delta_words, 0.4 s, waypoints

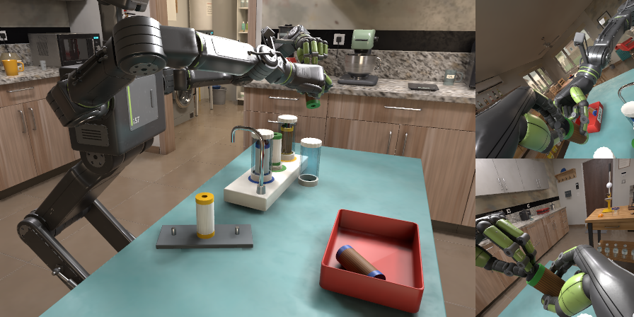R 209 166 1000, 28 60 75, 96 -21 -20, 32, tips 15 21 124, 24 68 126, 6 68 125, -10 40 63, -21 39 57. L 207 121 1039, 5 77 -64, -7 64 76, 6, tips 16 -33 124, 25 -55 126, 6 -53 125, -10 -43 56, -22 -42 51. Base. Camera 432, 0 35 94, 100 -1 0

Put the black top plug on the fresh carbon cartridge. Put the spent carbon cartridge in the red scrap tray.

R right 0 close 15t501517496i499490498m500493497r500500495l501501497 L left 1 up 11 away 8 tipaway 0 close 6t501486495i498507498m499507496r500500500l500500500 B500500500
